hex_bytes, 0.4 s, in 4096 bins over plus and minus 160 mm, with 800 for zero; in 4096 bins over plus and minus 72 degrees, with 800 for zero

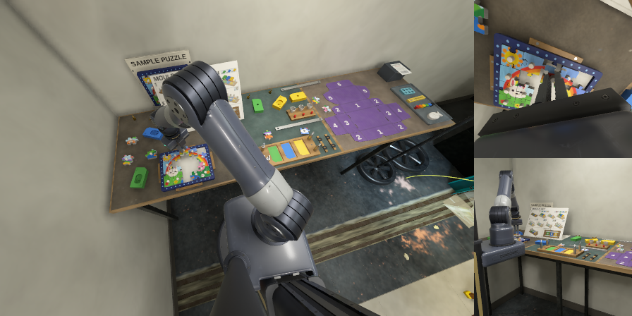R -266 669 401, 2 100 1, 61 -1 79, 10. Base. Camera 732, 0 89 47, 100 0 0

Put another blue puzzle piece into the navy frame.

8147C68188018027FAF16800800800
